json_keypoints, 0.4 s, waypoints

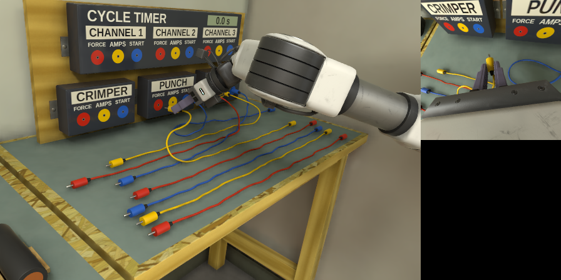R 846 -147 100, 76 4 -65, 5 -100 -1, 15. Base. Camera 474 673 378, 29 -88 -38, -93 -35 9
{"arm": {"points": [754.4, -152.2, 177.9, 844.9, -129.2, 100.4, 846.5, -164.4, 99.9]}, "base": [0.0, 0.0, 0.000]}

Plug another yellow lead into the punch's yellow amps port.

{"arm": {"points": [768.1, -227.5, 163.0, 858.5, -245.5, 85.6, 852.2, -264.9, 85.4]}, "base": [0.2, -0.1, 0.000]}
